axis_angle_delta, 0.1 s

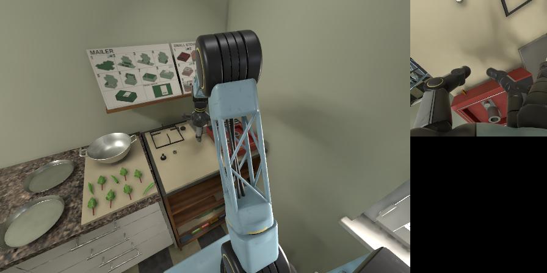R 698 -141 131, 3 1 -100, 84 -54 3, 35, tips 0 -30 176, 30 125 157, 0 28 178, -30 125 157. Camera 16 165 724, 70 -35 -63, -45 -89 0

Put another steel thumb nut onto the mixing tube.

position: 1.7 6.8 -0.8; rotation: 0.04 0.09 -1.00 12.8; gripper: 3.4; thumb: 0.0 0.1 0.0; index: 0.0 -0.1 0.1; middle: 0.0 -0.1 0.0; ring: 0.0 0.0 0.0
